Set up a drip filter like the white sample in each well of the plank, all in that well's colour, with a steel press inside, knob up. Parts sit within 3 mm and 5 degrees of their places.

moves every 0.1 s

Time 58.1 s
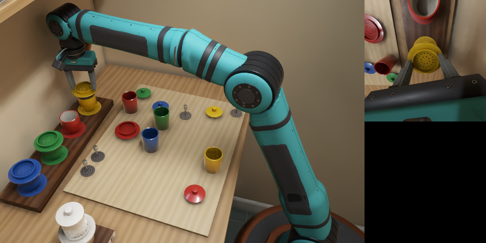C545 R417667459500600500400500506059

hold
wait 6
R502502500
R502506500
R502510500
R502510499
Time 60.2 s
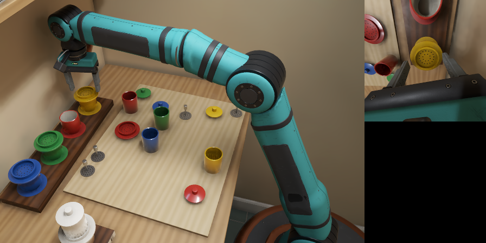C545 R418667458500600500400500506076

R536484475
R546495467
R553506462
R554512461
R553519462
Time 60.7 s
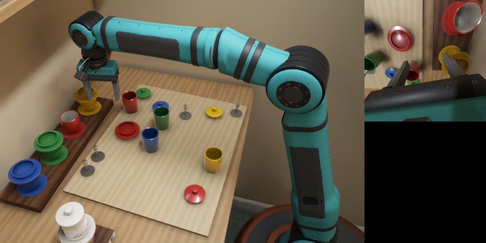C545 R438667444500600500400500506076

R550525464
R542532470500500500500
R533536477
R520533486
R511526493
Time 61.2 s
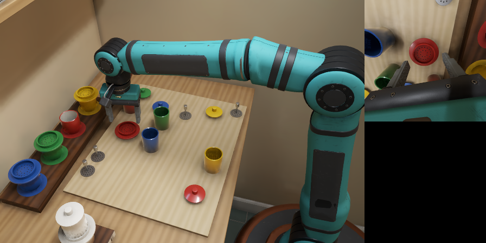C545 R453681434500600500400500506076

R504515497
hold
hold
hold
R501502500
R501505500
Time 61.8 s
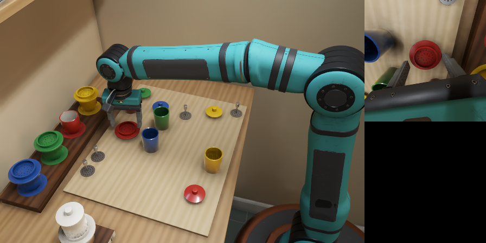C545 R453684433500600500400500506076

R501508500
R501508500
R501508500
R501507500
hold
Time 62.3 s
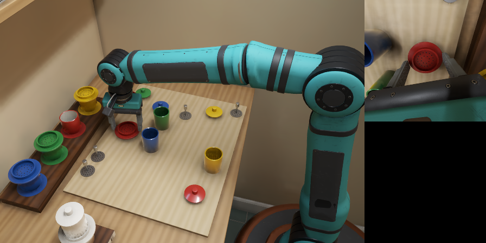C545 R453688433500600500400500506076

hold
hold
R501499500500500500477
hold
hold
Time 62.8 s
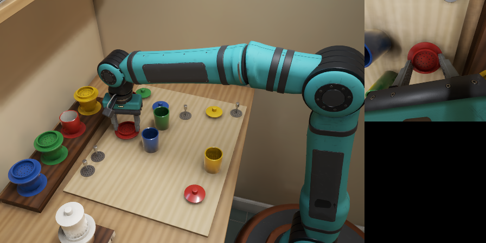C545 R453689433500600500400500506059

hold
R501495500
R501487500500500500493
R497475500500500500504
R489463500
R476457499
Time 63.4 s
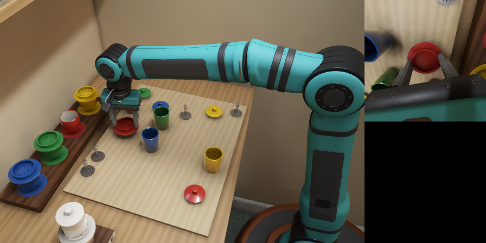C545 R452682433500600500400500506059

R462459499
R451465499
R445472499
R442477500
R440481499
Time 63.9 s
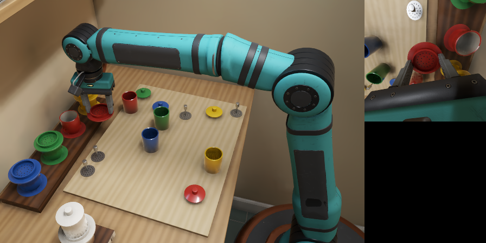C545 R435669433501600500400501506059

R442486499
R447492499
R458499499
R472505500500500501500
R486507500
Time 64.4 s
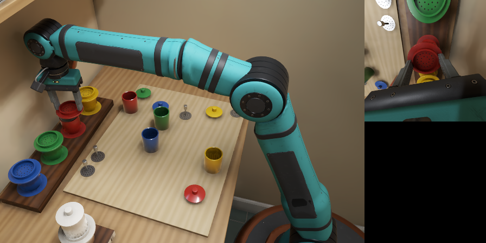C545 R411666432501600500400501506059

hold
R500500500
hold
hold
R501502501
R501506501
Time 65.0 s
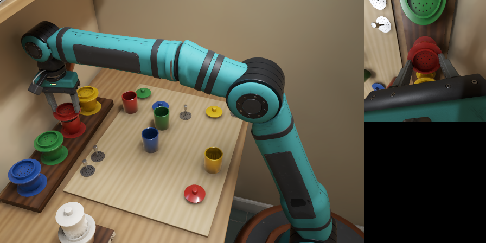C545 R409667432500600500400500506059

R502510501
R502510500
R503508500
R502505500500500500517
hold
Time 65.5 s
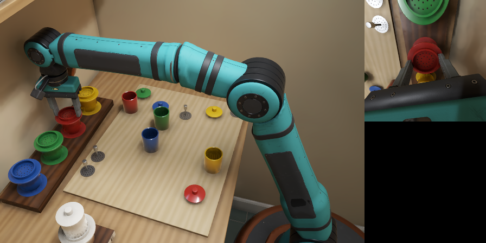C545 R409672432500600500400500506059

R501500500
hold
R501498500
R502490500
R506482499
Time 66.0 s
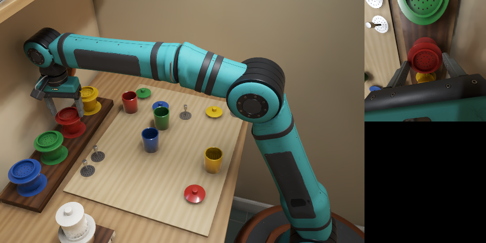C545 R409672432500600500400500506076

R520477495
R536477491
R553483487
R562490485500500500494
R567498484
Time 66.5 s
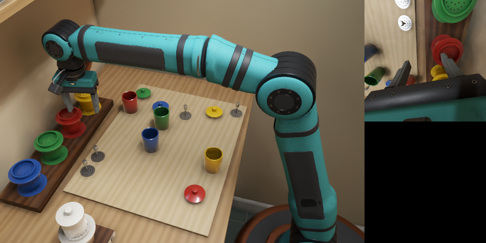C545 R427664428500600500400500506070

R568502484
R568504483
R568504483
R568505483
R566506484
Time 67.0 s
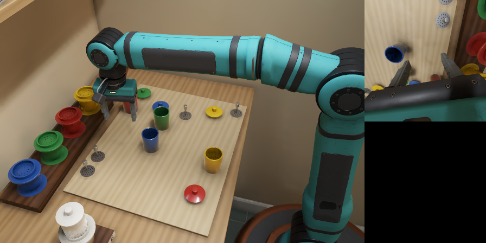C545 R455667421500600500400500506070

R561510485
R554513486
R539516490
R525515494
R512511498
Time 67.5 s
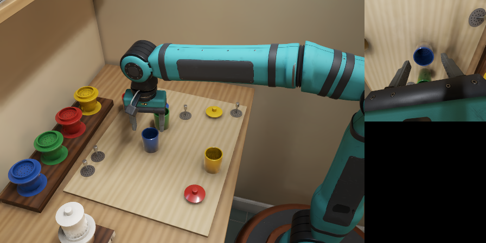C545 R474673417500600500400500506070

hold
hold
hold
R501505499
R501512499
R501519499
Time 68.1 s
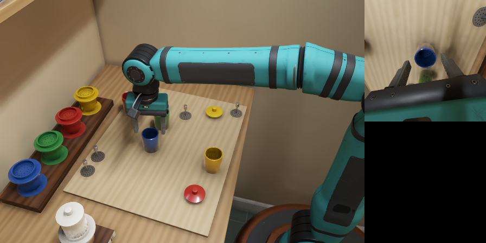C545 R474675417500600500400500506070

R501521500
R501517500
R501512500
hold
hold
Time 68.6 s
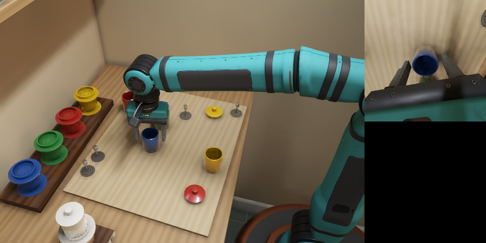C545 R474682417500600500400500506070

hold
R501499499500500500475
hold
hold
R501499500
R501497500
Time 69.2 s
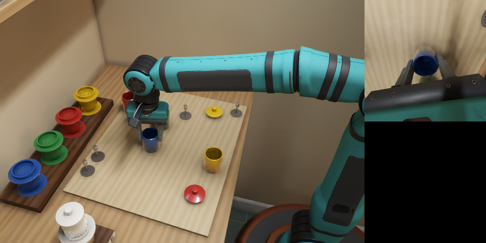C545 R474682417501600500400501506051

R500490500500500501493
R496481498
R483472492500500500504
R469467484500500500500
R454469478
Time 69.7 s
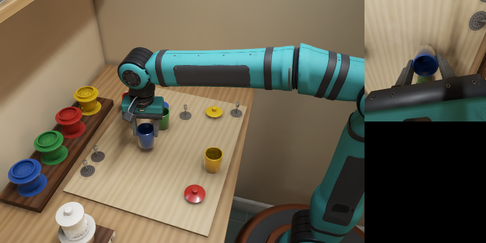C545 R469675415500600500400500506051

R447473474
R442478472
R441481471
R441482471
R441483471
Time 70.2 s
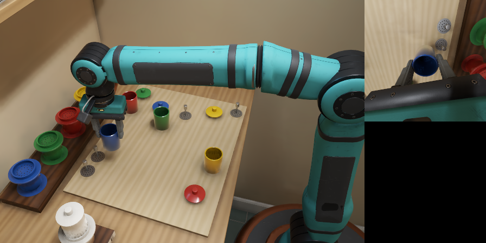C545 R446665403500600500400500506051

R441483472
R441483472
R441483472
R441484472
R441484472
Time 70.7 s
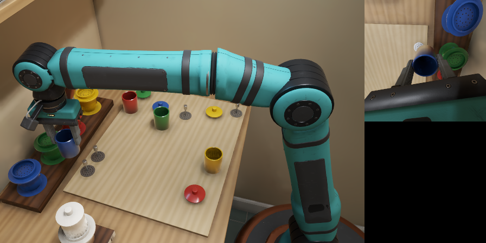C545 R420659390500600500400500506051

R442486472
R446490474
R452495476
R464502483
R477507489
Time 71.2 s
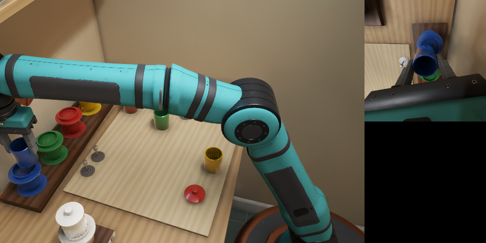C545 R398656379500600500400500506051

R490506495
hold
R501499500
hold
hold
R502503500
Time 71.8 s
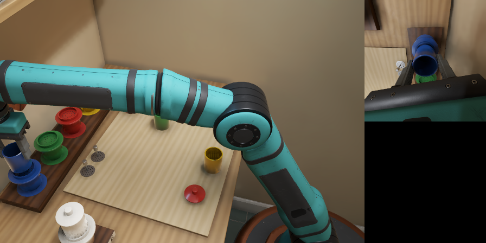C545 R395658378500600500400500506051

R502507500
R502511500
R502511501
R502509501
R501505501
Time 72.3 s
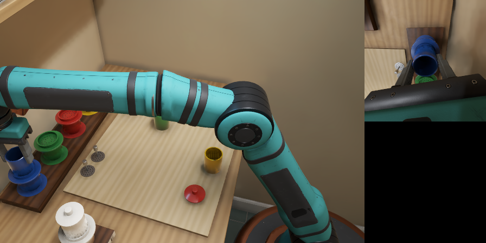C545 R395662378500600500400500506051

R501502500
hold
hold
R502500500500500500519
hold
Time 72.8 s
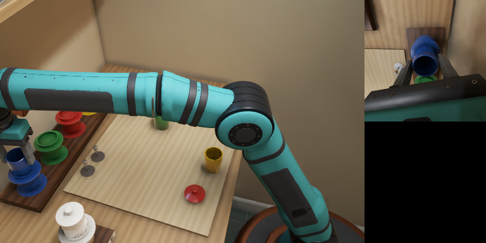C545 R395663378500600500400500506068

hold
R501498500
R501496500
R501488500
R502479501
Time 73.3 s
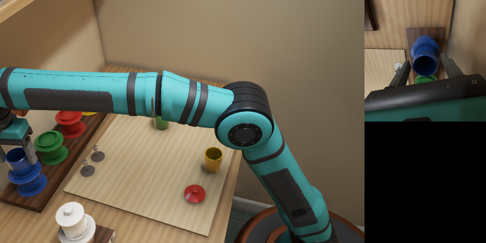C545 R395662378500600500400500506070

R505469503
R511465507
R526471517
R540481528
R552494537
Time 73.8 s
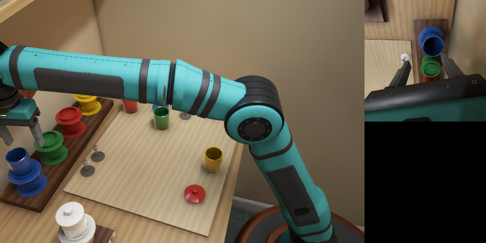C545 R403651384500600500400500506070

R557502540
R559508540
R559510540
R559511541
R558512541
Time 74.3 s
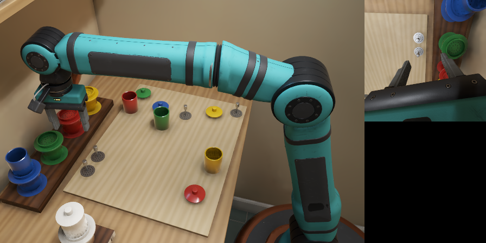C545 R427655402500600499400500506070

R558512541
R558512541
R558511540
R558511540
R558512540
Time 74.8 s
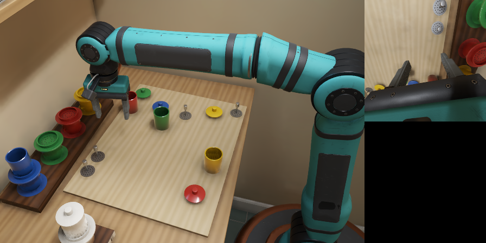C545 R451661419500600499400500506070

R559512541
R558513541
R557514540
R553516537
R547519532
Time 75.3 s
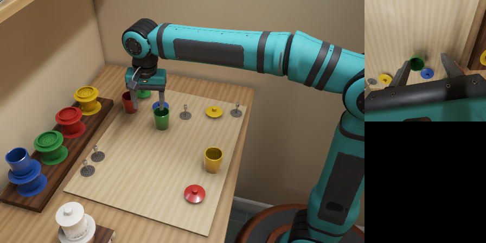C545 R474667436500600499400500506070

R534520523
R521518514
R510512506
hold
hold
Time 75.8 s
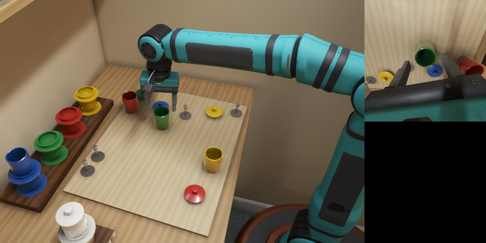C545 R481674441500600500400500506070

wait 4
R500499499
hold
hold
R500506500
R500512500
R500519500
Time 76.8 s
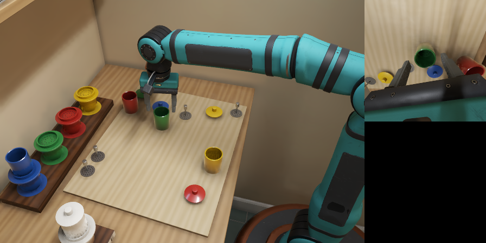C545 R481675441500600500400500506070

R501520499
R501517499
R501512499
hold
hold
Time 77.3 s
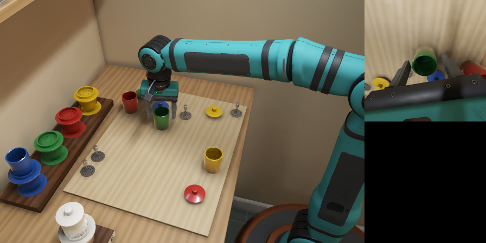C545 R481682441500600500400500506070

hold
R501499500500500500475
hold
hold
hold
R500497499
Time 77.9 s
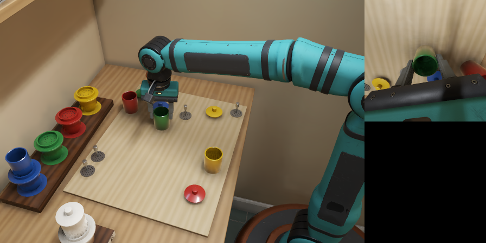C545 R481682441500600500400500506051

R500490499500500500493
R496482497500500500504
R484472492
R469467486
R455468480
